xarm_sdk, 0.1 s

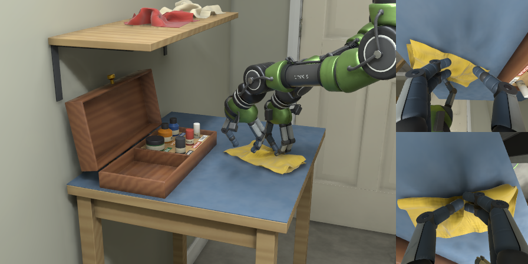R 300 -109 17, -4 3 -100, -81 59 5, 0, tips 0 -5 139, 12 10 143, -12 9 143. L 375 -4 69, -5 -34 -94, 99 -14 0, 40, tips 0 29 146, 12 -28 147, -12 -28 146. Base. Camera 92 1270 559, 30 -90 -33, -95 -31 0
right.set_servo_cartesian([299.9, -109.2, 16.9, 177.1, 0.1, -126.1])
right.set_gripper_position(0)
right.move_thumb(0.0, -5.2, 138.6)
right.move_index(11.5, 9.9, 142.7)
right.move_middle(-11.5, 9.1, 142.9)
left.set_servo_cartesian([375.0, -4.1, 68.7, 179.9, 20.0, 81.9])
left.set_gripper_position(268)
left.move_thumb(0.0, 29.0, 145.6)
left.move_index(11.5, -28.1, 146.8)
left.move_middle(-11.5, -27.7, 146.4)
base.move(0.0, 0.0, 0.0)

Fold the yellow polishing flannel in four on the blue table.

right.set_servo_cartesian([300.3, -109.4, 14.6, 177.1, 0.1, -126.1])
right.move_thumb(0.0, -7.6, 141.5)
right.move_index(11.5, 7.9, 143.7)
right.move_middle(-11.5, 7.7, 143.9)
left.set_servo_cartesian([375.1, -4.1, 68.5, 179.9, 20.0, 81.9])
left.move_thumb(0.0, 29.1, 145.6)
left.move_index(11.5, -28.2, 146.8)
left.move_middle(-11.5, -27.9, 146.3)
